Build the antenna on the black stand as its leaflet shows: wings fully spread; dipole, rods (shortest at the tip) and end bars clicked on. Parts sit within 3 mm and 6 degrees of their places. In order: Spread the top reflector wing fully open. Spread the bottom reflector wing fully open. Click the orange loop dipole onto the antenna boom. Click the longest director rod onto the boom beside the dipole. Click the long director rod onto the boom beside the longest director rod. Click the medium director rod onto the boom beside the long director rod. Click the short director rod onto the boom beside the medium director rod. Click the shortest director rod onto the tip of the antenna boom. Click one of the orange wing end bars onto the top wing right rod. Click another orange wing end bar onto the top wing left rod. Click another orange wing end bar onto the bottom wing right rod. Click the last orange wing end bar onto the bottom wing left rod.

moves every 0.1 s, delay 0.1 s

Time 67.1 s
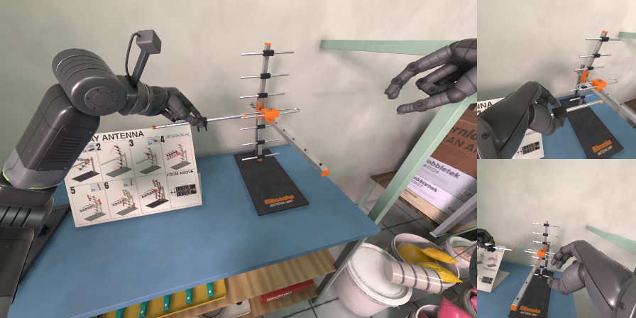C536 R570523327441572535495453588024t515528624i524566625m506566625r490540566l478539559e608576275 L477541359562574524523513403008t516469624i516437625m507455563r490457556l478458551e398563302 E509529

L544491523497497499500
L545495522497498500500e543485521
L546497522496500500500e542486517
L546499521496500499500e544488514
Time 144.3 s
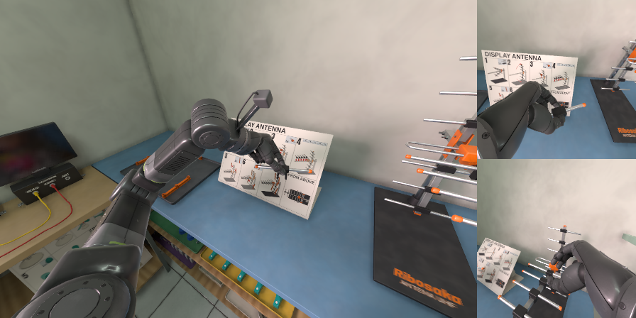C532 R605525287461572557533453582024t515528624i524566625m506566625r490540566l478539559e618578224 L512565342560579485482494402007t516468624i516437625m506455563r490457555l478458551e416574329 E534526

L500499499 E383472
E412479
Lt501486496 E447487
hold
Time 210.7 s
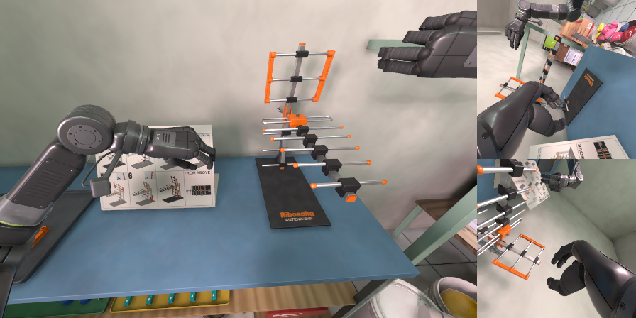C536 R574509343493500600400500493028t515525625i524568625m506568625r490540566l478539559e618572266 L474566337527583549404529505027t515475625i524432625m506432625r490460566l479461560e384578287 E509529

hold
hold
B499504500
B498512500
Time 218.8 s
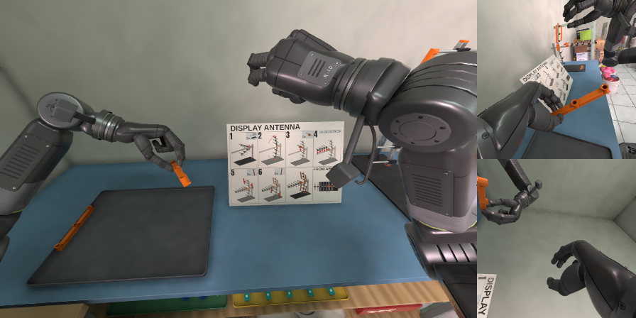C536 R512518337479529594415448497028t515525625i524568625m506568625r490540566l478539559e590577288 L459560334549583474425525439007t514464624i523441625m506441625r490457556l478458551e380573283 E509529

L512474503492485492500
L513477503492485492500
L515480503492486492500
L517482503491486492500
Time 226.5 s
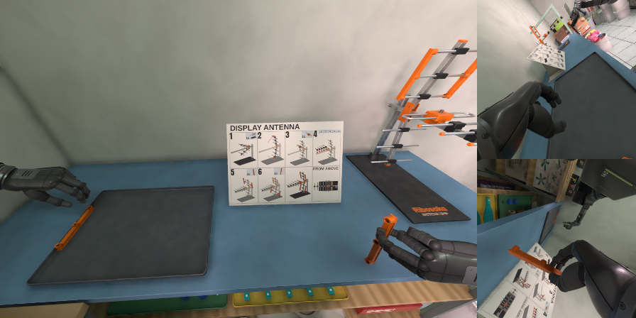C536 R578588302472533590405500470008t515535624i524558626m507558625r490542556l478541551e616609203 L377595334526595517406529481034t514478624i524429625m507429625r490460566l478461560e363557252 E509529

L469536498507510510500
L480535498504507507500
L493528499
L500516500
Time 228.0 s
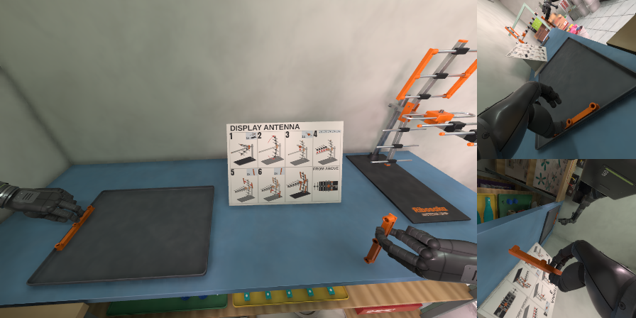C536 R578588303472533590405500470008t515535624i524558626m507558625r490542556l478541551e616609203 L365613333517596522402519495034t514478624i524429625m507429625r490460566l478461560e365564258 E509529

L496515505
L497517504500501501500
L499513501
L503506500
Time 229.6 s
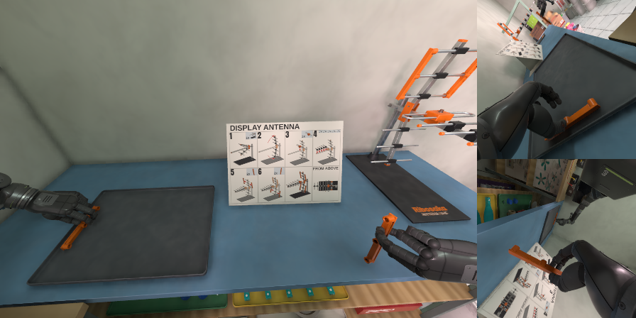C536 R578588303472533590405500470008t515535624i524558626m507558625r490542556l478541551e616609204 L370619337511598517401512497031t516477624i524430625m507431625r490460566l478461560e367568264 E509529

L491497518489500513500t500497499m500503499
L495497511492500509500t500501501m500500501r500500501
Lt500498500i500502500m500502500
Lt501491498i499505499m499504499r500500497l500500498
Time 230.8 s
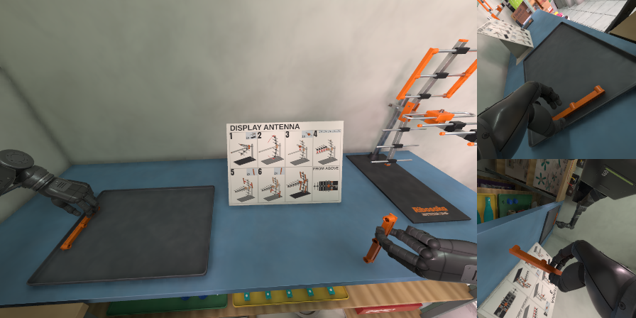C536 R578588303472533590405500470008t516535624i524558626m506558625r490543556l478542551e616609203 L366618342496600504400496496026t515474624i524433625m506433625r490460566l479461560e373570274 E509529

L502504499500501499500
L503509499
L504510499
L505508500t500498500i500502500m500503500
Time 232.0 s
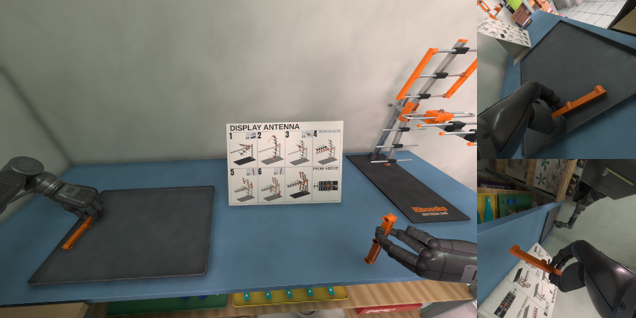C536 R578588303472533590405500470008t516535624i524558626m507558625r490543556l478542551e616609204 L370624342497600504400497497012t515468624i524441626m507442626r490460566l479461560e372572273 E509529

L499487500t501488496i499504498m499506497r500500497l501500497
L502472499t501484495i499506498m499508497
L511460498501499499500i499506497r500500497l501499497
L522457498503499498500i499507497m500508496r500500497l501500497
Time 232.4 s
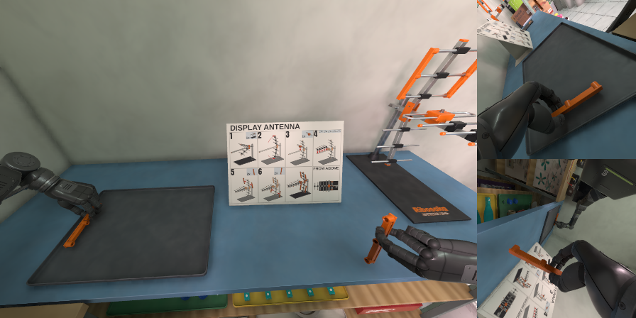C536 R578588303472533590405500470008t516535624i524558626m507558625r490543556l478542551e616609203 L370618342497600503400497497008t516466623i524442625m506442625r490460564l479461557e372570272 E509529

L536464498505499497500m500509496l500500498
L547473497506499496500r500500497l500500498
L551479495507498495500m499508497l500500498
L551479495507498495500r500500497l500499498
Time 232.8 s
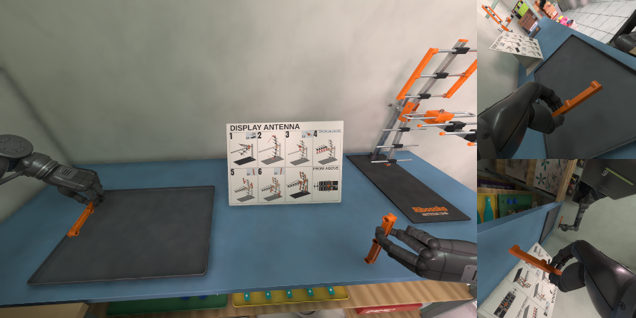C536 R578588303472533590405500470008t516535624i524558626m507558625r490543556l478542551e616609203 L387602341501599511400502495008t516466624i524442624m507443625r491460560l479461554e367564262 E509529

L551479496507499495500
L552479497507499495500
L551479497507498495500r499499499l500499499
L552478497508498494500
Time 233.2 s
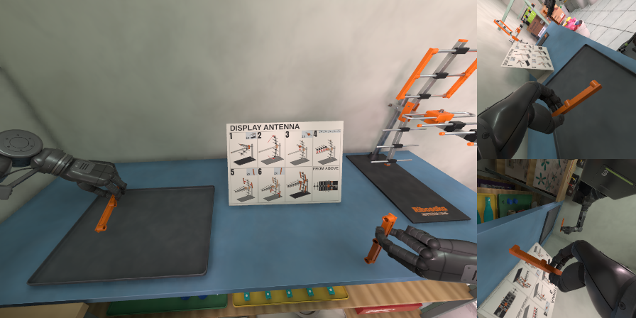C536 R578588303472533590405500470008t516535624i524558626m507558625r490543556l478542551e616609204 L407594340506598520401508493008t516466624i524442624m506443625r491460558l479460552e365562258 E509529

L551479496508498494500
L550480496507499495500m500508496r500499499l500499499e501500504
L551479497507499495500e503502510
L551479498508498495500
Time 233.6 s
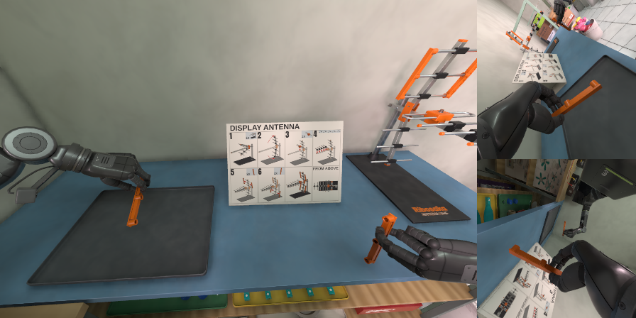C536 R578588303472533590405500470008t516535624i524558626m507558625r490543556l478542551e616609204 L429585338513594531402516492008t516466624i524442624m506443625r490459557l478459551e365561259 E509529

L551479497508498495500r500498499
R500499500 L551479496507499495500
L550479497507499495500
L549480497507499495500
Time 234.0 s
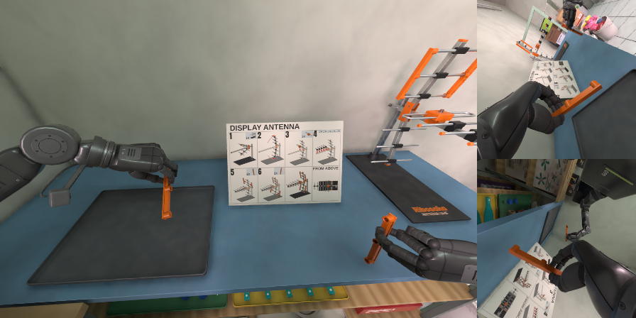C536 R578588303472533590405500470008t516535624i524558626m507558625r490543556l478542551e616609204 L452576337518589542403523492008t516466624i524442624m507443625r490457556l478458551e368564267 E509529

L541483497506499496500
L529488498504499497500
L514493498
L504498499
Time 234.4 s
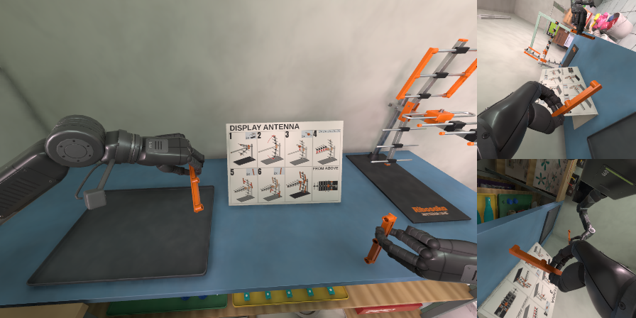C536 R578588303472533590405500470008t516535624i524558626m507558625r490543556l478542551e615609203 L469569336522584549405529492008t516466624i524442624m507443625r490457556l478458551e375568278 E509529

L500499500501500500500
hold
Lt499486495
hold
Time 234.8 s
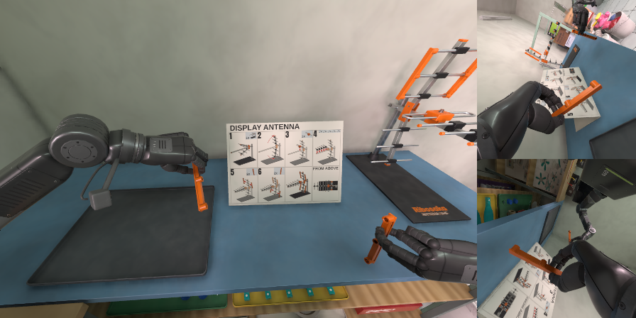C536 R578588303472533590405500470008t516535624i524558626m507558625r490543556l478542551e616609203 L470568336522584550405530492008t516466624i524442624m507443625r490457556l478458551e376568279 E509529

Rt501516494m499494498
R499499500 L499500500
L498501500
R499499499
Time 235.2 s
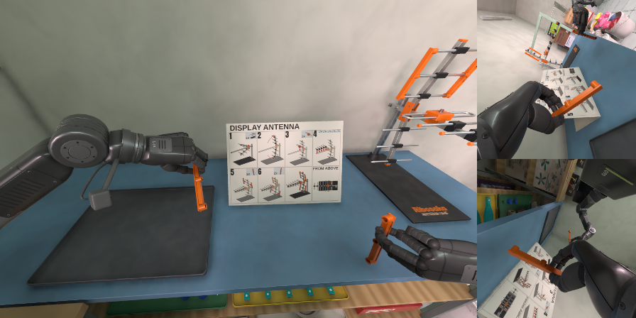C536 R578588303472533590405500470008t515535624i524558625m506559625r490543556l478542551e615609203 L470568336522584550405530492008t515466624i524442624m507443625r490457556l478458551e375568279 E509529

hold
hold
hold
Rt503515495 B500498500
B501492500
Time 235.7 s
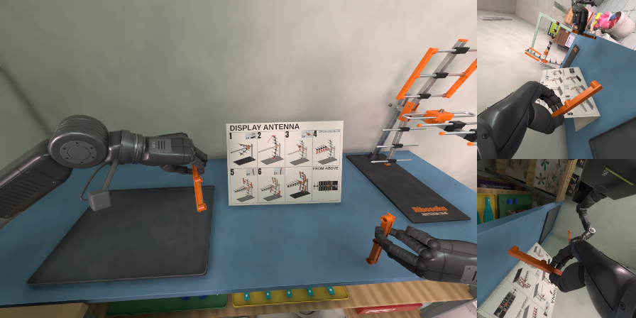C536 R578588302472533590405500470008t515535624i524558625m506559626r490543556l478542551e615609203 L470568336522584550405530492008t515466624i524442624m507443625r490457556l478458551e375568279 E509529

B503483500
B505474500
B506466500
B507459500
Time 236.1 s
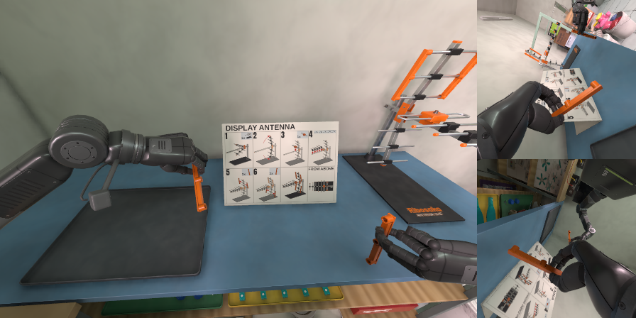C536 R578588302472533590405500470008t515535624i524558625m506559625r490543556l478542551e618609203 L470569336522584550405530492008t515466624i524442624m507443625r490457556l478458551e378568279 E509529

B509452501
B510446501
B510441500
B511438500
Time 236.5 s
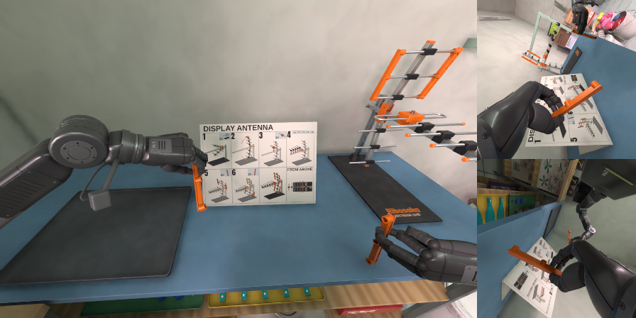C536 R578588302472533590405500470008t515535624i524558625m506559625r490543556l478542551e616609203 L470569336522584550405530493008t515466624i524442624m507443625r490457556l478458551e376568279 E509529

B511435500
B511434500
B512433501
B512435501
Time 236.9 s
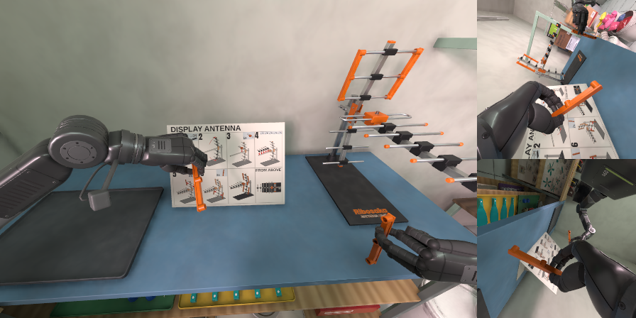C536 R578588302472533590405500470008t515535624i524558625m506559625r490543556l478542551e619609204 L470568336522584550405530492008t515466624i524442624m507443625r490457556l478458551e378568279 E509529

B511436500
B510440500
B510446500
B509450500
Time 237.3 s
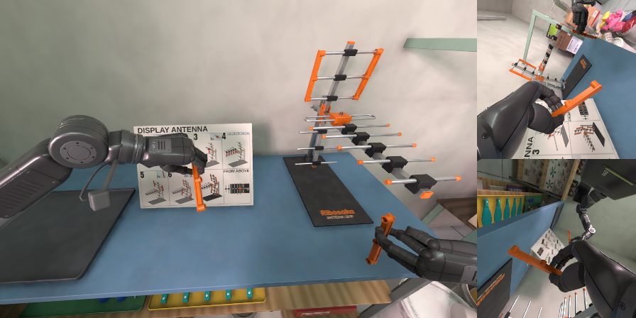C536 R577588302472533590405500470008t515535624i524558625m506559625r490543556l478542551e615609203 L470568336522584550405529492008t515466624i524442624m507443625r490457556l478458551e374568279 E509529

B507457501
B506463501
B505471500
B504480500
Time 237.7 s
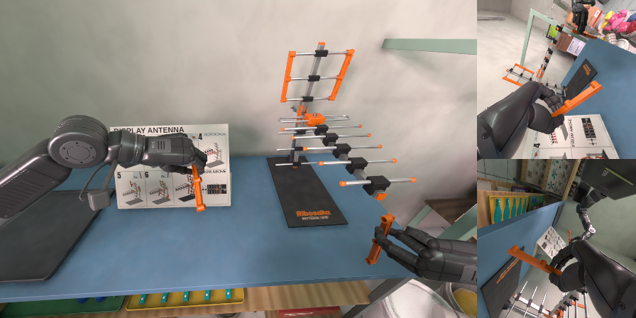C536 R577588302472533590405500470008t515535624i524558625m506559625r490543556l478542551e615609203 L470568336522584550405529492008t515466624i524442624m507443625r490457556l478458551e374568279 E509529

B502489500
hold
hold
hold
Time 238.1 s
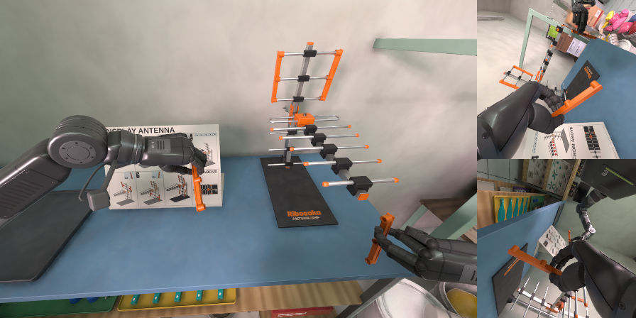C536 R577588302472533590405500470008t515535624i524558625m506559625r490543556l478542551e615608203 L469568336522584550405529492008t515466624i524442624m507443625r490457556l478458551e374568278 E509529

hold
hold
hold
hold
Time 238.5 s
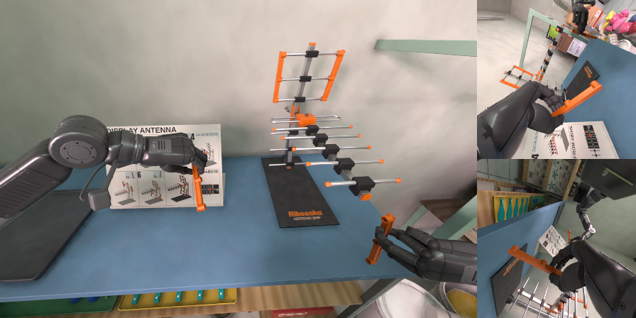C536 R578588302472533590405500470008t515535624i524558625m506559625r490543556l478542551e615609203 L470569336522584550405530492008t515466624i524442624m507443625r490457556l478458551e375568279 E509529

hold
R498500513500501500500 L507504501505500501500
R497500527500502500500 L516508503510500503500
R496501540500503500500 L523512505513499505500
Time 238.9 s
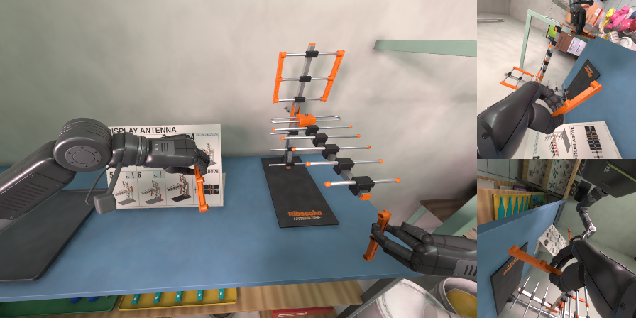C536 R577589307473533590404500471008t515535624i524558625m506559625r490543556l478542551e616608205 L472570337521581554404529494008t515466624i524442624m507443625r490457556l478458551e376568280 E509529

R494502548500503501500 L527514505516499506500i499505499m499509496
R493501550499504501500 L528515505518500505500
R493501551500504501500 L529515505519500505500
R493501551500504500500 L529515505519499506500
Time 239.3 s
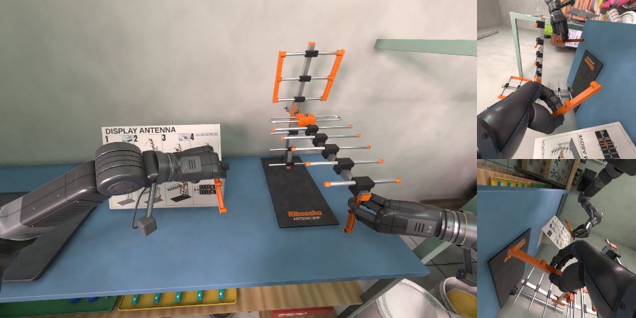C536 R575589327477534591403499476008t515535624i524558625m506559625r490543556l478542551e619606221 L484576340514567573402522499008t515466624i524442625m506443625r490457556l478458551e382574286 E509529

R493501551500504500500 L529514505518499506500
R493500550500504501500 L529514507518499505500
R493500550500504501500 L531514510519500505500i499506498
R494500550500504500500 L532513513519500506500
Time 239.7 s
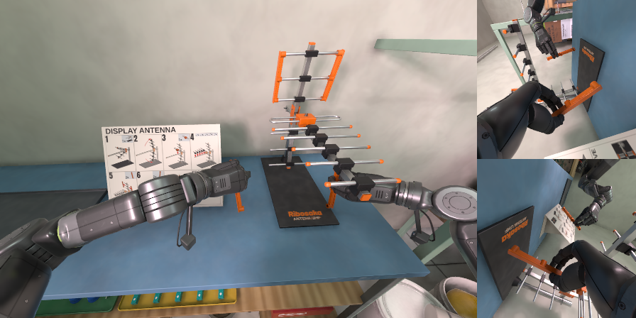C536 R572591349482534592402498481008t515535624i524558625m506559625r490543556l478542551e614606241 L497582343509546588401513503008t515466624i524442625m506443625r490457556l478458551e394585294 E509529

R495499551500504500500 L535512517518499506500
R497498550500504501500t504515495m500493497 L537510524517499505500
R500496550500505500500 L538508531516499505500
R507492548501505500500 L530505540513499504500
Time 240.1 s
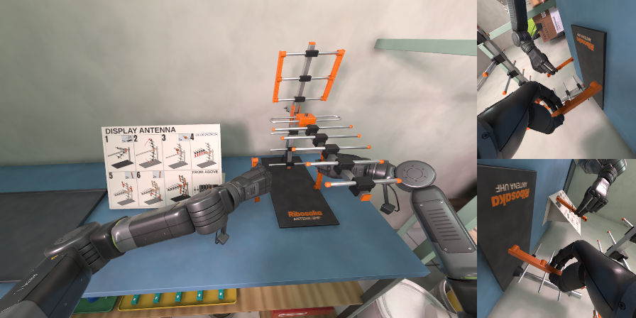C536 R571591372486535593401497487008t516535624i524558625m506558625r490543556l478542551e606603260 L513586353505522597400504504008t515466624i524442625m506443625r490457556l478458551e410595299 E509529

R515489545501505500500 L519502547509498503500
R521487542501504499500 L509499552505497501500e520490512
R522487538 L502497553502496500500
R512493532501499500500 L500496555500498500500
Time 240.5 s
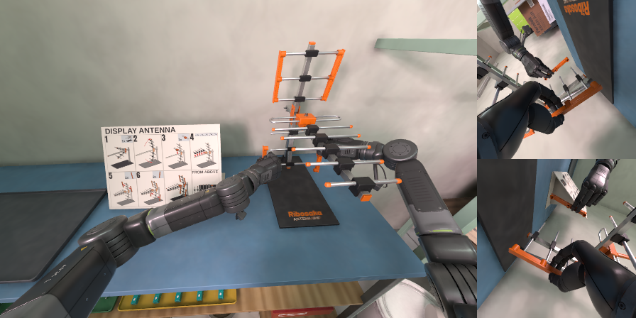C536 R579587391492534594400497493008t516535624i524558625m506558625r490543556l478542551e598592275 L521587374500511599400499500008t515466624i524442625m506443625r490457556l478458551e423596303 E509529

R501500524501498501500 L501497553
R496502513 L503498543500503499500
R497499503500499500500 L504499529500506499500
L501498515
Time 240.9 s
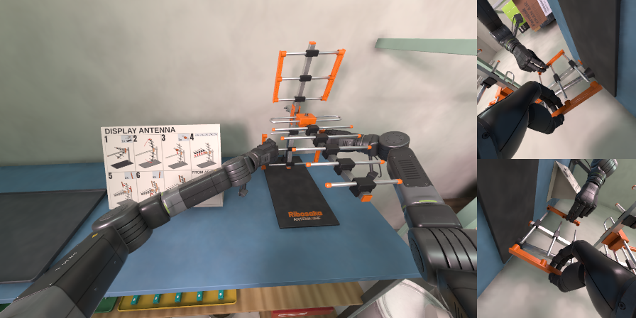C536 R581587400490533594401497490008t516535624i524558625m506558625r490543556l478542551e591580285 L523588394501511599400499501008t515466624i524442625m506443625r490457556l478458551e430589308 E509529

hold
hold
hold
hold
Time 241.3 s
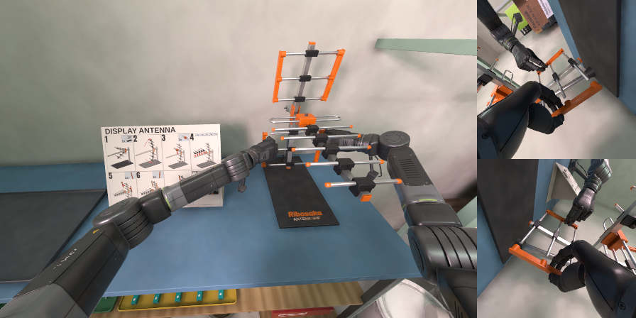C536 R581587400489533594401497490008t516535624i524558625m506558625r490543556l478542551e591579286 L523587396504511599400500504008t515466624i524442625m506443625r490457556l478458551e431587309 E509529

hold
R498498498 L499498499
R498497497 L498497499
hold
hold
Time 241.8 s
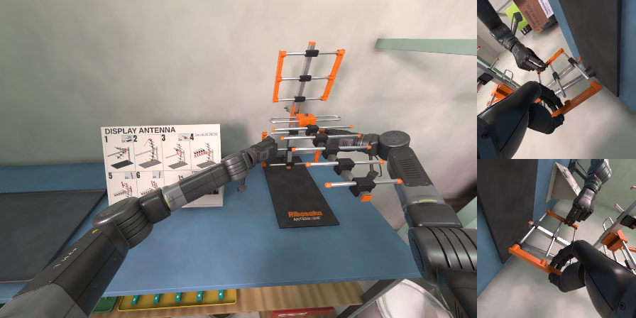C536 R580586400489533594401497490008t516535624i524558625m506558625r490543556l478542551e591580286 L523587397504511599400500504008t515466624i524442625m506443625r490457556l478458551e431586309 E509529

hold
R494499498501501498500 L505499499498498501500
R489499497501501496500t502515495 L511498498496495502500
R490499497 L511498498
R493498498 L507499498
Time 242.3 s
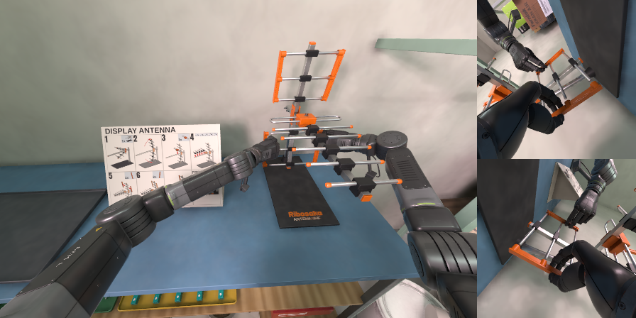C536 R578587400491533594400500491008t516535624i524558625m506558625r490543556l478542551e591582285 L525587396500514599400498500008t515466624i524442625m506443625r490457556l478458551e434585310 E509529

R493499498 L504499499
R492499498 L505499499t499486496i498507497
R491499498 L507498499
R491499498 L508498498
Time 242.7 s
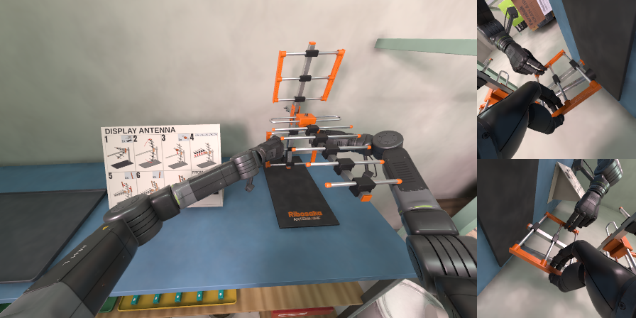C536 R575587399491533594400500491008t515535624i524558625m506558625r490543556l478542551e591584284 L528587397499515599400498499008t515466624i523443625m506444625r490457556l478458551e438585310 E509529

hold
hold
hold
R493498497t504527488i498486494m499488494r500500501l501499501 L506498497t501473489i499511496m499513493r500500501l500500501
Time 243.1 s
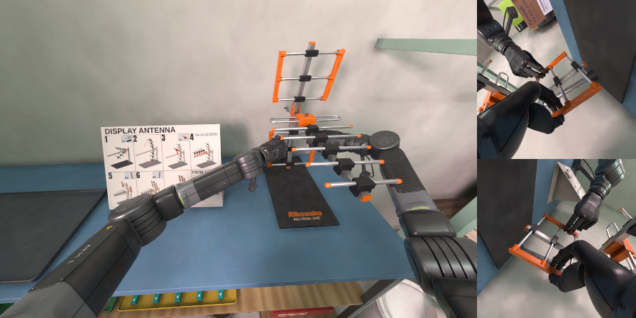C536 R574587399491533594400500491008t515534624i524557625m506558625r490543556l478542551e590585284 L530587397499515599400498499008t515467624i523443625m506444625r490457556l478458551e439585310 E509529

R488498495t506541477i496479490m499481489 L512498496t504460478i497518492m499520488
R485497494t507545474i495479490 L515497494t505456474i497518491m499520487
R483497494500498500500t508547472i496482491m500485491l500501500 L518497492t506454473i498515492m499517489l501500500
R481496494t507548472i496482490m501484489r500500499 L520496491t508453473i499515492m499516489r500500499
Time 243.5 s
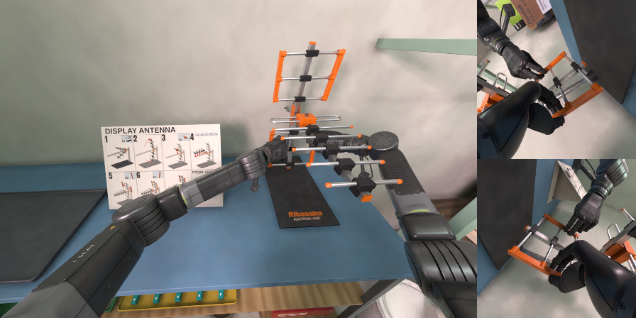C536 R573587398493533594400501492007t514531625i523553624m504553624r490543557l478541552e591587283 L532587397497515599400497497006t514470625i521448623m505448623r490457557l478458552e442585310 E509529

R480497493m501486490 L521496491
R481497494 L520496492i497510494m498512492
R484497496i498487493m499490493 L516496492m499509494
R491497499i499492496m499493496 L507497495
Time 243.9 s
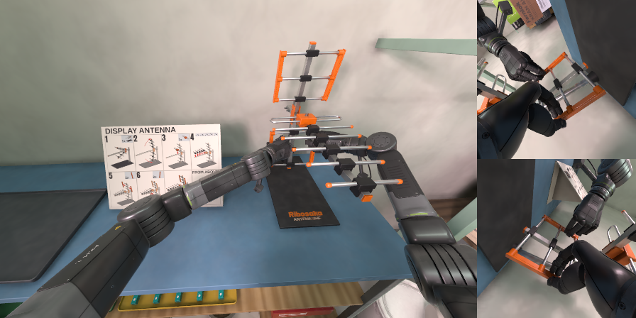C536 R571587398494533594400501493006t514525626i521544619m506546619r490543556l478542551e591588282 L534587396495515599400497496007t514477626i521455619m506456619r490457556l478458551e444585310 E509529

R498498501t508555470m499493496 L498498497i498505497
R503498503 L493498499
R507499505t508553471i499490495m498490494 L490498501i498508496m500511493
R507499505t508550473i499487493m498488492 L492498502t506452474i499512493m499514491
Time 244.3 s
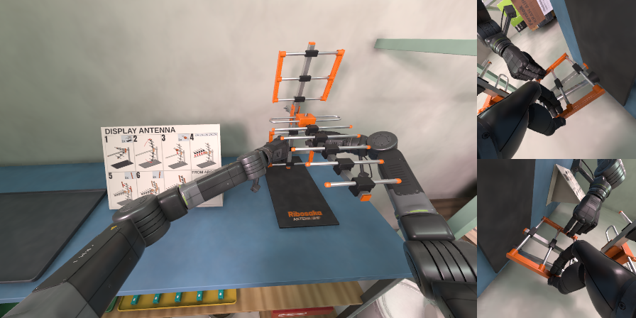C536 R572587398490533594401500489005t514529625i520547621m507550621r490543556l478542551e590586284 L532587396499515599400498500005t515471625i521451621m505450621r490457556l478458551e440585311 E509529

Rt507547475i499486493m498484490 L494499503t505456477i497513493m499517489
hold
Lt504456476i497515492m498519487
Rt505539482i499489494m499489494 L495502504t504454475i497512494m498515491
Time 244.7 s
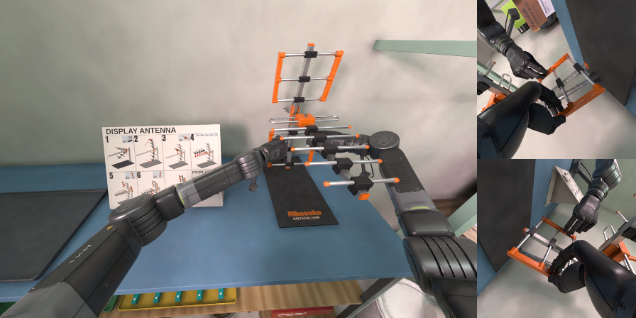C536 R573586399489533594401500489005t515531625i521549623m506552622r490543556l478542551e590585286 L531586397501515599400499501005t517469624i523450622m506449622r490457556l478458551e440585312 E509529

R502501506t501514496i500496498m500496498 L496502504t502463483i498505498m499508495r500501502l500501501
R501501506t500499500i500501500m501500500 Lt499486495i499494501m500494500r500502506l501502505
R501502506500502499500m501501501 L496503504499498501500t496504500i498483503m500484503r500502505l500501505
Rt500499499i500503501m500503501 Lt497508500i500483503m500484503r500501507l500501503
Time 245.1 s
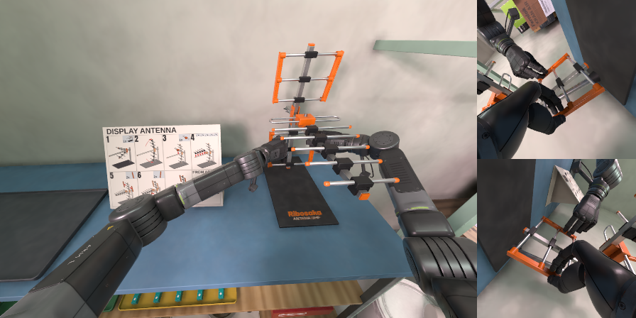C536 R573586399490533594401500489008t515528625i521549622m506552621r490543556l478542551e590585286 L531587397500515599400498500009t516467624i523444622m506442623r490459561l479460555e440585312 E509529

Rt500499499i500504501m500504501 Lt498509501i501483504m500488503r500501505l500500502
Rt500496499i500510502m500507501r500499501l500499501 Lt499505500i500495501m500496501r500501503
Rt500494500i501520504m500512502r500497503 Lt500501500i500500501r500500501l500500502
R501500505t500497500i502523504m500510502r500498506l500499503 Li500502500m500501500
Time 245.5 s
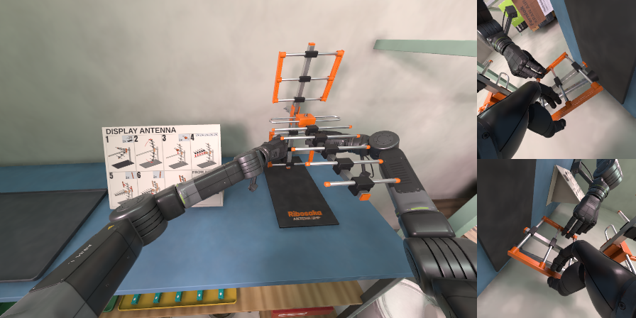C536 R573586399490533594401500490015t515526624i521552621m506559623r490542557l478542552e590585285 L531587397499515599400498500030t514476624i524430626m506431626r490460566l479460557e440585312 E509529

R500499502i503526505m500507502l501498506 L499499497
R499496495t500502500i502508501r500500503 L499498491500499500500t500499500i500501499l500501501
R502494483501503499500i501497500r500500502l500500503e516513485 L499494478501496500500
R506497475501505498500i500493500r500500502l500500502 L498493467501493501500
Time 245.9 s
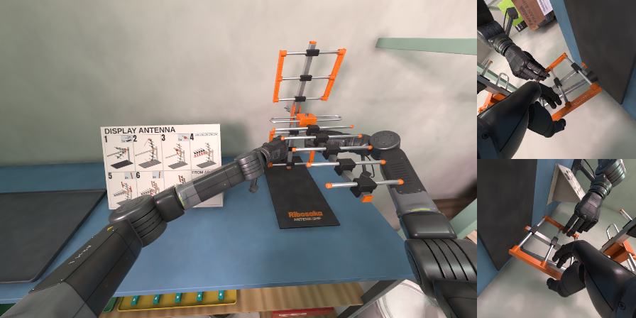C536 R574586396493533594400501492031t515525624i524573625m506568625r490540563l478540558e593587281 L531586392497515599400498497028t515475624i524432625m506432625r490460566l478461559e439587309 E509529

R509505467500506498500r500500502 L489494461500489502500l501500501e495512495
R511514462500506498500r500500502 L477496459500487502500e490512494
R509521461500504498500i500499500r500500502 L469498460500487502500
R507522461 L465500463500487502500
